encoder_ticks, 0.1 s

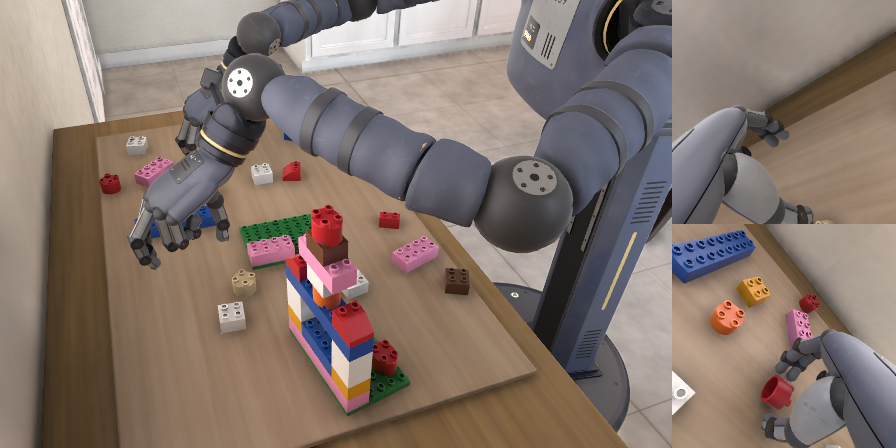R joints 68 27 -72 82 46 -65 33, 657 -94 32, 2 -9 -100, 93 36 -1, 45, tips 15 17 124, 24 77 125, 6 77 125, -10 40 66, -21 39 60. L joints 71 37 -65 82 42 -83 60, 679 249 102, -1 0 -100, -94 -35 1, 76, tips 15 -1 124, 24 -92 126, 6 -92 125, -10 -40 66, -21 -39 60. Torso joints 623. Base. Camera 587 833 576, -13 -78 -62, -99 16 1
2818,2357,1224,2985,2568,1306,2427,45,15,17,124,24,77,125,6,77,125,-10,40,66,-21,39,60,2861,2470,1308,2985,2522,1109,2725,76,15,-1,124,24,-92,126,6,-92,125,-10,-40,66,-21,-39,60,623,0,0,2048

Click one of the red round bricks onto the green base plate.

2793,2381,1270,2966,2658,1364,2382,45,14,17,124,24,77,125,6,77,125,-10,40,65,-21,39,60,2862,2470,1308,2985,2522,1109,2726,76,15,-1,124,24,-92,126,6,-92,125,-10,-40,66,-21,-39,59,623,0,0,2048
